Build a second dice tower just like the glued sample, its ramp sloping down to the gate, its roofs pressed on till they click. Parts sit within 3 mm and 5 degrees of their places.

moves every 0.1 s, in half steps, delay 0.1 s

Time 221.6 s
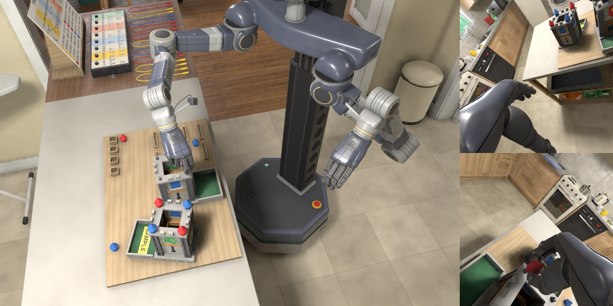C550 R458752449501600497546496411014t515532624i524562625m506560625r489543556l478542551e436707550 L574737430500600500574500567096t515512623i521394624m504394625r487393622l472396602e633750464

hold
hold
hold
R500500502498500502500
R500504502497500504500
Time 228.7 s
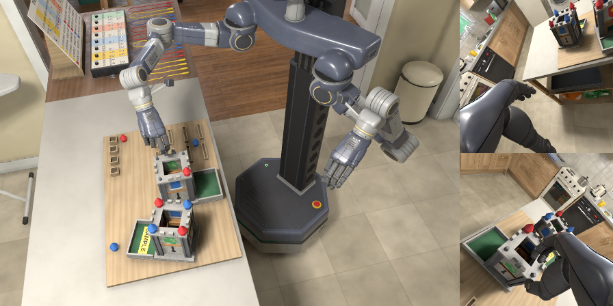C550 R432751474500600500542500409037t514520625i523573625m506573625r490541565l479539559e431708574 L574737430500600500574500567096t515512623i521394624m504394625r487393622l472396602e633750464

R428538574500504500500e498528554
R428538572e501526547
R430540572502504500500
R430538572
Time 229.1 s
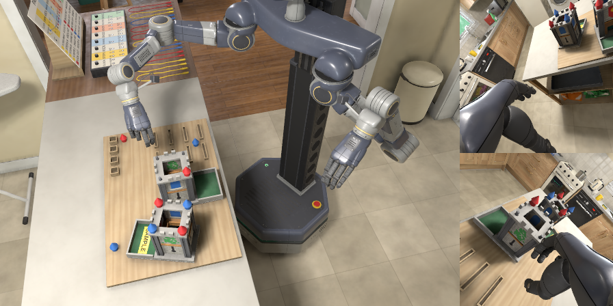C550 R415761492500600500540500408037t514520625i523573625m506573625r490540566l479539559e431715586 L574737430500600500574500567096t515512623i521394624m504394625r487393622l472396602e633750463

R430536572500502500500e507524535
R430540572500504500500e504522525
R432542573e505524519
R432544573500502500500e504522513
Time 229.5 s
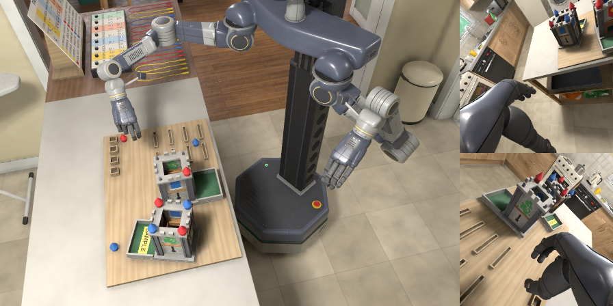C550 R401769506500600500538500407037t514520625i523573625m506573625r490540566l479539559e432720592 L574737430500600500574500567096t515512623i521394624m504394625r487393622l472396602e633750464

R433544569500504502500
R440548564
R449552555502502500500
R464552539
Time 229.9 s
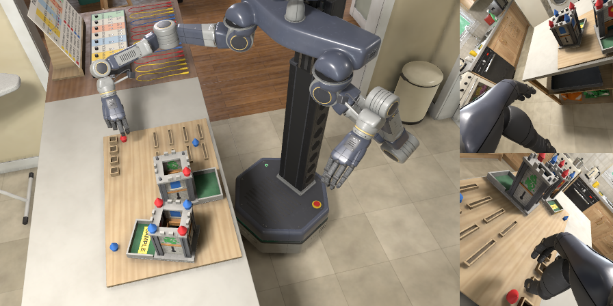C550 R387779521500600500536500407037t515520625i523573625m506573625r490540566l479539559e432726592 L574737430500600500574500567096t515512623i521394624m504394625r487393622l472396602e633750463

R478546525
R490532513500502502500
R497520506
R499508504
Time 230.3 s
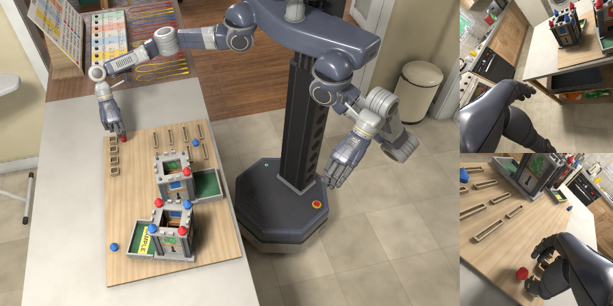C550 R382788525500600500535500406037t515520625i523573625m506573625r490540566l479539559e433730590 L574737430500600500574500567096t515512623i521394624m504394625r487393622l472396602e633750464

hold
hold
R502512500e499500494
R502526500e500508490
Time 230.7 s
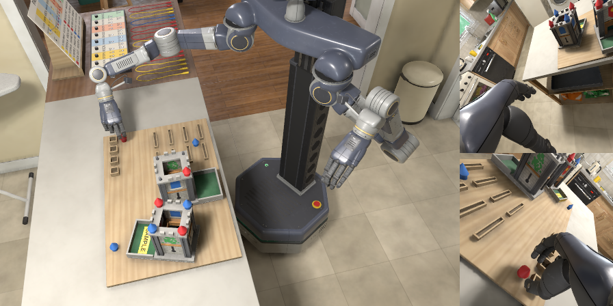C550 R382790525500600500535500406037t515520625i523573625m506573625r490540566l479539559e433730590 L574737430500600500574500567096t515512623i521394624m504394625r487393622l472396602e633750464

R502538500e500518486
R502542500e498518484
R502532500
R502520500
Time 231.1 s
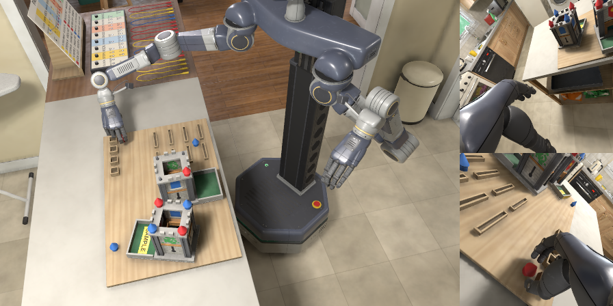C550 R382798525500600500535500406037t515520625i523573625m506573625r490540566l479539559e433733587 L574737430500600500574500567096t515512623i521394624m504394625r487393622l472396602e633750464

R500508502
hold
hold
Rt500505500i500497501m501497501
Rt500506500m501496501
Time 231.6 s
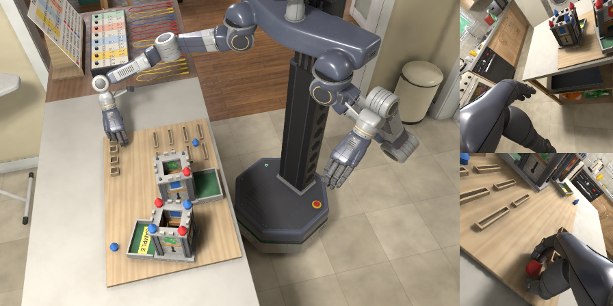C550 R382800525500600500535500406036t515522625i523572625m506572625r490540566l479539559e433734587 L574737430500600500574500567096t515512623i521394624m504394625r487393622l472396602e633750464

Rt500506500i500496500m500495500
Rt500506500i500494500m500494500
Rt500505500i500494500m500494500
Rt500505500i500494500m500495500
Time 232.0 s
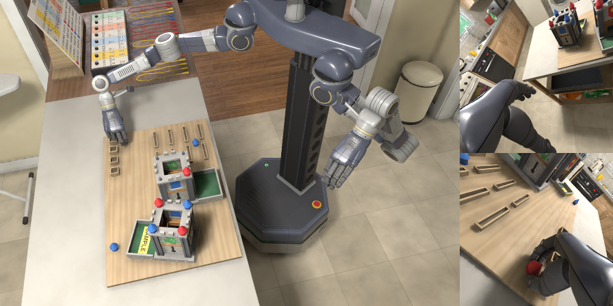C550 R382800525500600500535500406021t515529625i524566626m507565626r490540566l479539559e433734587 L574737430500600500574500567096t515512623i521394624m504394625r487393622l472396602e633750464

R502500500t500505500i500494500m500494500
Rt500501500i500499500m500494500
Rt501505498i500498499m500498499
Rt501511496i499495498m500497497r500500498l500500499
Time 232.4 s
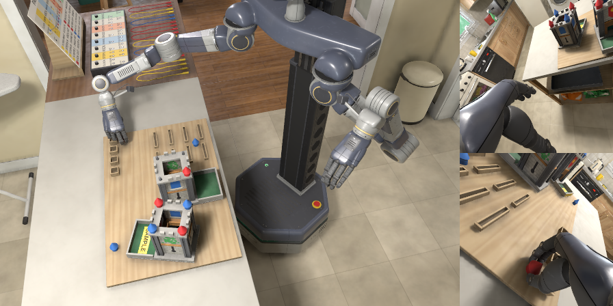C550 R382800525500600500535500406017t515530625i524563626m507561626r490540566l479539559e433734587 L574737430500600500574500567096t515512623i521394624m504394625r487393622l472396602e633750464

Rt501513496r500500497l501500497
Rt501511497m499496498
Ri499494498r500500497l501500497
Rr500500497
